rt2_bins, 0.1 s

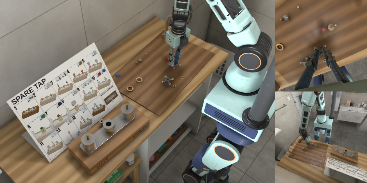R 379 -99 76, 1 1 -100, -25 -97 -1, 22. Base. Camera -144 858 1126, 40 -51 -76, -79 -61 -1

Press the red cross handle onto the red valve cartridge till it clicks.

0 133 146 136 127 129 131 235 128 128 128
